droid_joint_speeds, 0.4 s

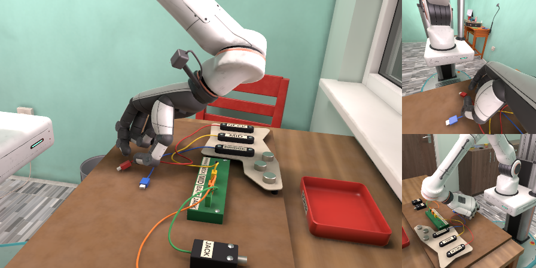R joints -6 36 95 -133 -115 89, 438 37 791, -30 -37 -88, -79 62 1, 9, tips 24 45 155, 25 89 156, 9 61 105, -14 57 94, -30 56 84. Torso joints 397. Base. Camera 645 -515 1106, -12 91 -40, 99 15 6

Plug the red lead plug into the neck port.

[0.08, 0.10, -0.11, 0.17, -0.14, 0.34, 0.94, 0.000, 0.000, 0.000, 0.000, -0.002, -0.001, 0.000, 0.000, 0.000, 0.000, 0.000, 0.000, 0.000, 0.000, 0.000, 0.000, 0.000, 0.000, 0.000]
